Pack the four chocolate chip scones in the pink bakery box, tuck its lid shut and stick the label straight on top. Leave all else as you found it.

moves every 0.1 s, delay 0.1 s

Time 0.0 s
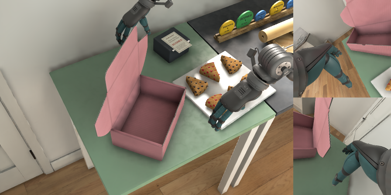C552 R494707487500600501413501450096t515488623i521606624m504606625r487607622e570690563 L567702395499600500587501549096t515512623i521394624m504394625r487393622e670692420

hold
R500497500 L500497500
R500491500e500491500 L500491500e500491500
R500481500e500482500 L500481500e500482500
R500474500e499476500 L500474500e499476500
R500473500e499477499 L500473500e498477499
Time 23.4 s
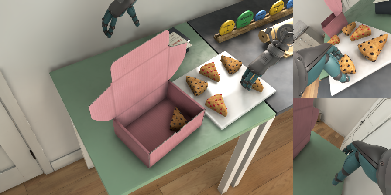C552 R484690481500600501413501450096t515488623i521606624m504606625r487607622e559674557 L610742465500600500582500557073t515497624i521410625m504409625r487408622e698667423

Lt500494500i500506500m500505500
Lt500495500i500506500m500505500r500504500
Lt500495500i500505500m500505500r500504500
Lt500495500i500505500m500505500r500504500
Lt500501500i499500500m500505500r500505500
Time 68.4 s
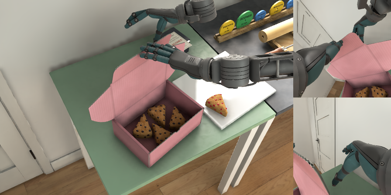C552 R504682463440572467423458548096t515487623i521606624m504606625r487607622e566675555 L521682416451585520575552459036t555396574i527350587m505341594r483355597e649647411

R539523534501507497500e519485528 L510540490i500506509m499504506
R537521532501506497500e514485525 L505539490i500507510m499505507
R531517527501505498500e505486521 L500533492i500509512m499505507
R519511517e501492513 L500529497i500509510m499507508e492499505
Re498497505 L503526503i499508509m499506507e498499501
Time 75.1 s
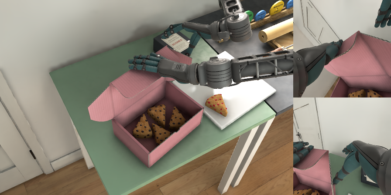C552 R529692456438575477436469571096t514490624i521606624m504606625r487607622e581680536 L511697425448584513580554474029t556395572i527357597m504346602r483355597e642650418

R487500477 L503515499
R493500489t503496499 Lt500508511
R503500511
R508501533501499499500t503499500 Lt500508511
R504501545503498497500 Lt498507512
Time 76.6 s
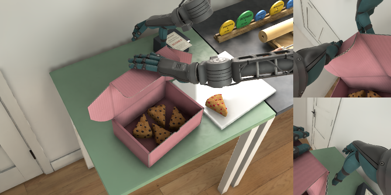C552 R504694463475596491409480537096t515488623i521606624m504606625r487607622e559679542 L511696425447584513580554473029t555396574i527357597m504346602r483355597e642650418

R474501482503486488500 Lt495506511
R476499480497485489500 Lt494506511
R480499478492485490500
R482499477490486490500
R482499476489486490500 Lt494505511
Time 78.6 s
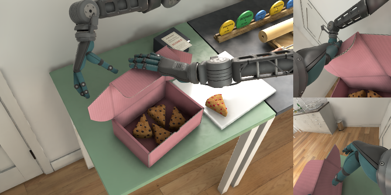C552 R467691415565567463431531434096t515487623i521606624m504606625r487607622e520665504 L511696426447584513580554473029t553395574i527357597m504346602r483355597e642650418

R505501482498482499500
R509501485500481500500
R510501486500481500500
R509501487500482500500
R508501490500486500500
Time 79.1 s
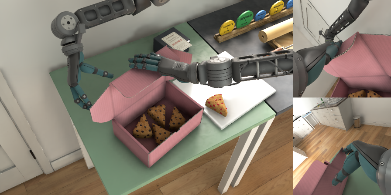C552 R470691407575564484457531415096t515487623i520606624m504606625r487607622e512652491 L511696426447584513580554473029t553395574i527357597m504346602r483355597e643650418

hold
R503501499
hold
Ri502500500
R502501500500499500500
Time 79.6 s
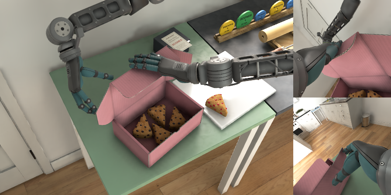C552 R471691405576564491464531412096t515487623i520606624m504606625r487607622e511649488 L511697425447584513579554473029t553395574i527357597m504346602r483355597e643650418

R506502498500494500500 Lt495506510
R510502495500488500500
R514502493500484500500 Lt494505510
R516502493501482500500 Lt493505510
R520502498501482500500
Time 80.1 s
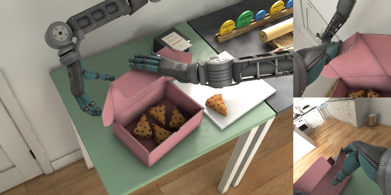C552 R475692404577564503479530407096t515488623i521606624m504606625r487607622e509640480 L511697425447584513580554473029t553395574i527357597m504346602r483355597e643650418

R523501502500483500500 Lt494505510
R525503507500487500500 Lt495506510
R525502510500491500500
R523502514i501498501
R521501515500500499500 Lt496506510
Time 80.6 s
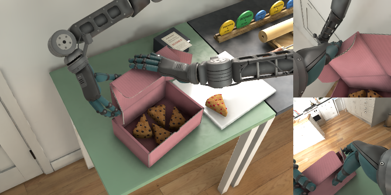C552 R485692406574564520500531405096t515488623i521607624m504606625r487607622e513647482 L511697425447584513580554473029t553395573i527357597m504346602r483355597e643650418

R514501510
hold
Ri500498500
Lt497506510
R501501501i500498500
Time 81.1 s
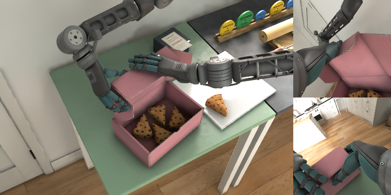C552 R489692410574564520499531405096t515488623i522606624m504606625r487607622e515653486 L511697425447584513580554473029t554395573i527357597m504346602r483355597e642650418

L503509497
Ri500497501 L504496496
Ri500495502 L504483495
Ri499493502 L503472495t496505508e503468475
Ri499492502 L501470499497499499500t496501504
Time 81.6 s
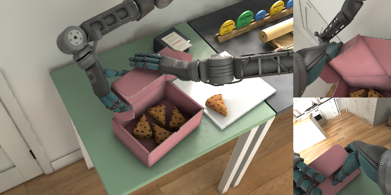C552 R489692410575564520499531405096t515488623i521605624m504606625r487607622e515653486 L513692424449586510581551472034t551401582i527357597m504346602r483355597e644643411

Ri499493502 L502478503498498499500t499498499
Ri500494502 L505490506499497498500t504496494
Ri500494502 L506494506499497498500t506496493e497467486
Ri500494501 L506493506499498498500e496468489
L506494511t502498496e502489494
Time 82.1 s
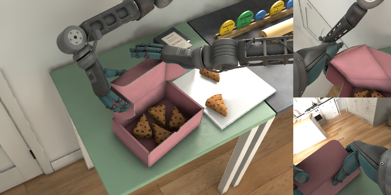C552 R489692410574564520499530405096t515487623i521599626m504606625r487607622e515652486 L514684426451587506583549474032t554398578i527357596m504346602r483355597e643626403

L506494512500499498500e510514500
L509497512499497497500t501499498e516537506
L513498516498494495500t499499498e520546512
Rt501501501 L517500522497492494500t500499499e519546516
L520500526496491494500t501500499
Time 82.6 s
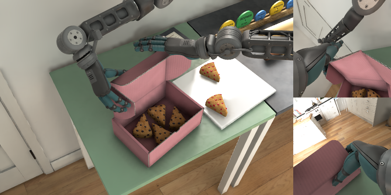C552 R489692410574564520499530405096t515487623i521597626m504606625r487607622e515652486 L519682432456590502587543477029t555396575i527357596m504346602r483355597e650641406

Rt501502501 L524501533495489492500t501500500
Ri500497501 L530502540494487490500
L533503547494486489500
Ri500496501 L535505546494485489500t501500500
Ri499496501 L536507545495486490500e493517522
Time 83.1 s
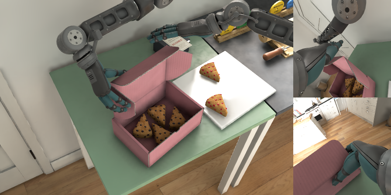C552 R489692410575564520499531405096t515488623i521597626m504606625r487607622e515652486 L534683450471595487596528494030t556396574i526357596m504346602r483355597e652656417

L537510544496487490500t499500500e492515522
Ri499497500 L537516541497488491500t497499500
Ri500498500 L537522537499489492500t496499500e507528532
Ri500499500 L535532525503493496500t496499500e528534532
L532542511508497500500t501500500
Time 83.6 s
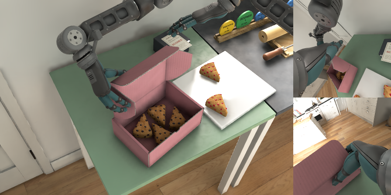C552 R489692410574564520499531405096t515487623i521596626m504606625r487607622e515652486 L552690470488597479598515514029t554395574i526357596m504346602r483355597e655667430

Ri500499500 L522544491510501504500
Ri500498501 L511536476510504507500
Ri500497501 L502522466506504506500
Ri500498501 L498509463503502503500e516489479
Ri500499500 L495501464e506488481
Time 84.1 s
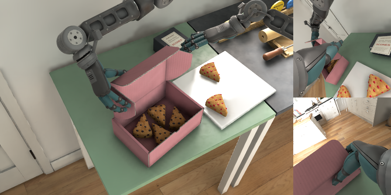C552 R489692410575564520499530405096t515488623i521597627m504606625r487607622e515652486 L559706462481598492597520514029t556396574i526357596m504346602r483355597e673669425

L494499465e503488483
Rt500499500i500501499 L494500469e502490486
L494499471r497500500
Ri500501500 L494499473
Ri500499500 L494499475r497499499
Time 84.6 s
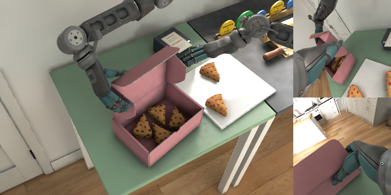C552 R489692410574564520499531405096t515487623i521600626m504606625r487607622e515652486 L557706447481598493597520513029t556396574i526357596m504346602r484356598e674664418

Ri499497501 L496500482r497499499
L498500491r500500499
Lr501500500
hold
Lm498499499
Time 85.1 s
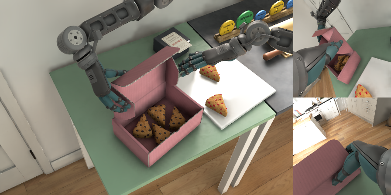C552 R489692410574564520499530405096t516488623i520600626m504606625r487607622e515652486 L555706441481598493597520514029t555396574i526357596m506347602r482355597e674662416

R502502498502500502500i500498500 L502502499
R508504493506500505500 L506507495
R513507487509500508500i501498500 L510511490m498499499
R517509483511500510500i501497501 L512513488
R516510483511500511500t500501500i501498501 L512514488
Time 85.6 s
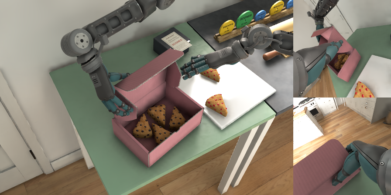C552 R493695406568568526496540408096t515487623i521599626m504606625r487607622e517653484 L559709438481598492597520514030t555396574i526357596m504346601r482355597e678662416

R516511484512500511500 L511515489
R516514484512500511500i500498500 L511516489
R516516485512500511500t500503501 L510516490
R515517485511500510500 L509517491
R514518486511501510500t501505502i500497501 L508518492
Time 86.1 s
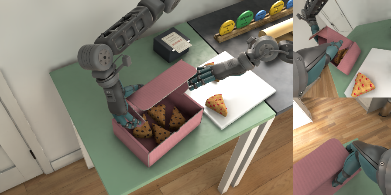C552 R500701399555573541486556418096t514485622i521597626m504606625r487607622e521650476 L564717433481598493597520514029t555396574i526357596m504347602r482355597e684663416

R514518486511500511500i500496501 L508518493e505499499
R513518488511500511500t501506502 L508518493e505499499
R510514490508501510500t501507502i500498500 L510513496m500499498e508500501
R503507495502505509500t502507502i500499500 L518503504m500499498
R498500499495509509500i500501500 L527489509500501500500
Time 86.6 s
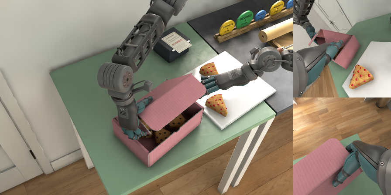C552 R504708393543575550474564427096t514486622i521596626m504606625r487607622e525647468 L569724431481598493597520514029t555396574i526357596m504346601r483355598e689663417

R495497501492512509500t503507502 L535478504499502501500m501500500
R495496501491512509500i500499500 L535471492498502503500
R495496501491512510500i500497501 L528468475498503503500
R495495501491512511500 L514469461499503502500m500500501
R495495501491512511500i500496501 L496473452500503500500
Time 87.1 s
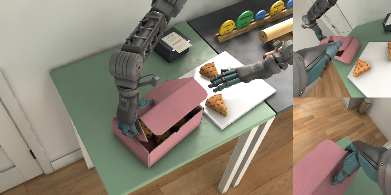C552 R502706393537588531450547427096t515488623i521598626m504606625r487607622e525658481 L583711424477597491597524509030t555396574i526357596m504346601r482355597e705653411

R496495502491512511500i500498500 L482479450501502498500e481467469
R496495503491512511500t502504500i500507498 L471485451502501496500
R496495502491511511500t502503500i500511497 L466489452503501495500m500499499
R497496502492510510500 L462494455503501494500
R498497502494508508500 L462496459503501494500m500499498
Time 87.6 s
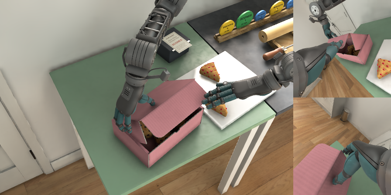C552 R500704394524596511430525433096t515490623i521604624m504606625r487607622e527666492 L570704400483598495598517507030t555396574i526357596m504345601r482355597e689638398

R499498501496505504500 L464497464503500494500
L472498473503500496500
L485499486m500499498
Rt503502501 L496500496m500499498
Lm500498497
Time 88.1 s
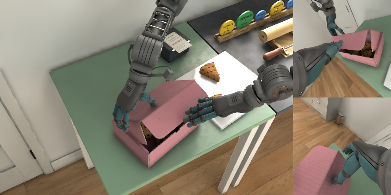C552 R499703394521597507427520435096t515490623i521605624m504606625r487607622e528667494 L559703389489599499599511507028t555396574i526357596m504349605r482355597e675633395

hold
Lm500497497
hold
Lm500497496
Lm500498497
Lm500499499
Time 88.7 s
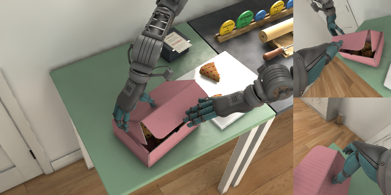C552 R499703394521597507427521435096t515491623i521605624m504606625r487607622e528667494 L559703389489599499599511507029t555396574i526357596m504346602r482355597e675633395

Lm500501500
hold
Lm500501501
hold
hold
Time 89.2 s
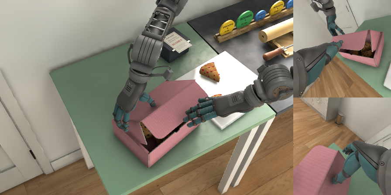C552 R499703394521597507427521435096t515491623i521605624m504606625r487607622e528667494 L559703389489599499599511507029t555396574i526357596m504346602r482355597e675633395

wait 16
Rt502501500
hold
hold
hold
hold
hold
hold
hold
hold
hold
hold
hold
hold
Rt502502500
hold
hold
hold
hold
hold
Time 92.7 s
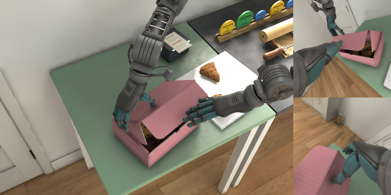C552 R499703394521597507427521435096t516491623i521605624m504606625r487607622e528667494 L559703389489599499599511507029t555396574i526357596m504347602r482355597e675633395

hold
hold
hold
hold
Rt503502501
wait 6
L499508501
R501500499 L497515502
R501500499 L496520504e491507504
R502499498500500501500 L496519504
R503501497t503501500 L495524505
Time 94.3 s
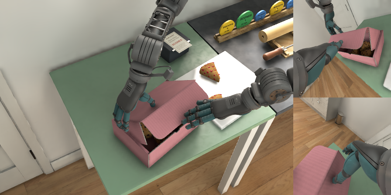C552 R499703394521597507427521435096t516491623i521605624m504606625r487607622e528667493 L557708390489599499599511507029t555396574i526357596m504347602r482355597e672635397

R503502497501500502500 L492528509i500501501
R502504498501500502500 L489530512
R503503497501499503500 L489529512i501501502
R504504496501498503500 L491524510
R504505496502498503500t498498501 L492518509
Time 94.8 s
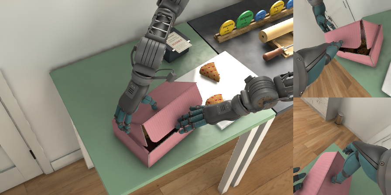C552 R500704392518598508427519435096t518492623i521605624m504606625r487607622e528667492 L553720394489599499599512507029t555396574i526356596m504347602r482355597e667642401

R504506496502498503500 L492513509i502501501
R504506496502498503500t497498500 L493512508i503501501
R505508496502498504500t498498499 L497510505
R505509495502497505500 L501508500
R507511494502497505500t500498499 L504507497i504500501
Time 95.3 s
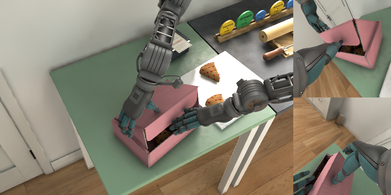C552 R502707390513599512428517433096t515489623i521605624m504606625r487607622e529666490 L550727397488599499599512508029t555396574i525357597m504347602r482355597e662646405

R507511494503497505500 L505506496
R507513494503496506500t501501500 L506505494i504499499
R508515494504495506500t502502500 L508502492i504499499e503494495
R508519494504495507500t503502500 L510496490
R507520494505495508500t503503501 L511490489i503499498
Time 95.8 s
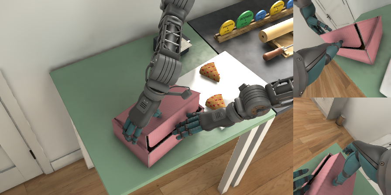C552 R505713387502598518432515428096t514488622i521605624m504606625r487607622e532665486 L554730394489599499599511508029t555396574i527358599m504347602r482355597e664645403

R507521494505494508500t503504501 L512486487i501497496
R507521495505494507500 L513485485i498498497
R505520496505494506500 L513486486i498498497
R504518497505495505500 L511488489
R503517497505495505500 L507492492i499499498
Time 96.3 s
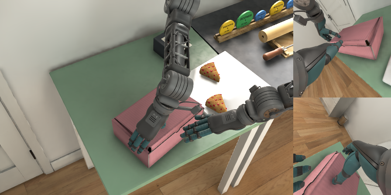C552 R508723385488596527438514423096t516490623i521605624m504606625r487607622e535664480 L560724388489599498599511507029t555396574i527358599m504347602r482355597e670640399

R503516497504495505500
R502511498t500502500
R501503500
R499490500
R499480500t500501501
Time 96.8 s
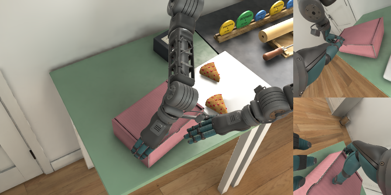C552 R509727384482593531441515421096t516491622i521605624m504606625r487607622e536664479 L561722386489599499599511507028t555396574i526359600m504347602r482355597e671640399

R500469499t499497501
R501465500t499496500
R500467500e491496501
R499473500501500500500e491495499
R499484500
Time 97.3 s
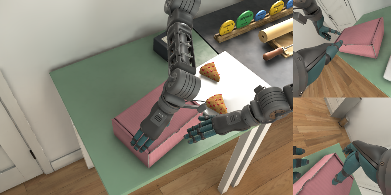C552 R509713384482594530441514420096t515488623i521605624m504606625r487607622e533662480 L561722386489599499599511507028t555396574i526359600m504347602r482355597e671640399

R501493500 L500500500
hold
hold
hold
hold
hold
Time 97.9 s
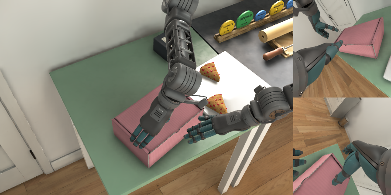C552 R509710384482593531441515421096t515488623i521605624m504606625r487607622e532662479 L561722387489599499599511507028t555396574i526359600m504347602r482355597e671640399

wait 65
Lt501501500
Lt514512507i500504504m500504504r500504504
Lt523539524i499516514m501514512r501528519
Lt510568541i498525519m502530519r504579516
Lt472588543i498524515m502536518r507597477
Lt441582528i499519510m501532511r506572450
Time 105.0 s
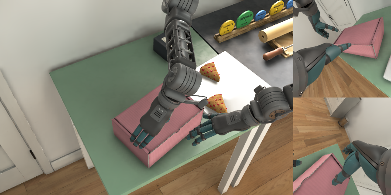C552 R509710384482593531441515421096t515488623i521605624m504606625r487607622e532662479 L561722387489599499599511507054t576443605i525380618m506368618r485410620e671640399

Lt452551510r504528454
Lt469526498i500503501
Lt488510497r500500494
Lm500501500
hold
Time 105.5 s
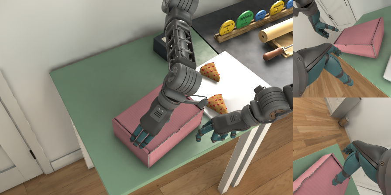C552 R509710384482593531441515421096t515488623i521605624m504606625r487607622e532662479 L561722387489599499599511507096t517511623i524394624m506393625r490460567e671640399

Rt503502501
Rt529520503i502511495m500507499r500502499
Rt555550492i504525486m500518496r499512496
Rt556578472i505532479m500532489r497520491
Rt523589454i504527478m500537480r496532480
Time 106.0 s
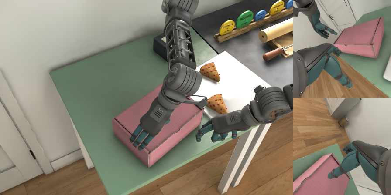C552 R509710384482593531441515421088t558518622i523622616m504619623r487614619e532662479 L561722387489599499599511507096t516512623i524394624m506394625r490460566e671640399

Rt489571459m500524485r496525482
Ri501507491m501511491
Rt487514491i501504495m501506494r499506493
Rt491505499
Rt495502500i500500499
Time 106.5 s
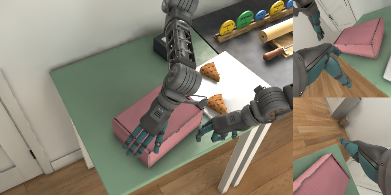C552 R509710384482593531441515421030t560601575i526641600m505651604r483643599e532662479 L561722387489599499599511507096t516512623i524394624m506394625r490460566e671640399

hold
Rt498501499i500500499 L501500505499500501500t499486501i500512501m500508500
Ri501504495 L503498519497501506500t499483501i500516501m500512500
L505497535495502511500t500484501i500514501m500512500
L507496547494503515500t500487500i500512500m500512500
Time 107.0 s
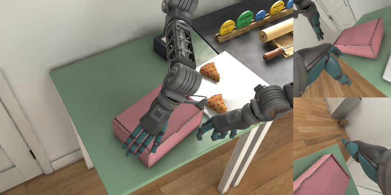C552 R509710384482593531441515421028t555604575i526640602m505653602r482645597e532662479 L561722391484599496599516506079t515498624i524407625m506403625r490460566e677644400

L507495552493504517500t500486500i500513500m500512500
Ri500503496 L507495553492504518500t500494500i500511500m500512500
L508495553492504518500t500496500i500505500m500512500
L508495554492504519500t500497500i500504500m500505500
L508495553492504519500t500497500m500505500
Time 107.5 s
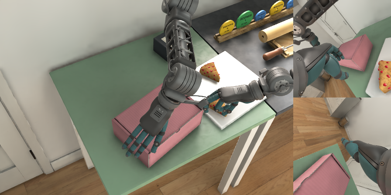C552 R509710384482593531441515421028t555604575i527641601m505653602r482645597e532662479 L563718416456589486590544496050t515486624i524422625m506421625r490460566e695666422

L508496553492504518500t500501500i500501500m500501500
L507496553492503518500t500496500i500503500m500504500r500500499
L506496553492503518500t500499500i500501500m500501500r501500500
L506497552492504518500t500494500i500503500m500502500r500500499
L506497547493504516500t500500501i500499500m500499500r500500501
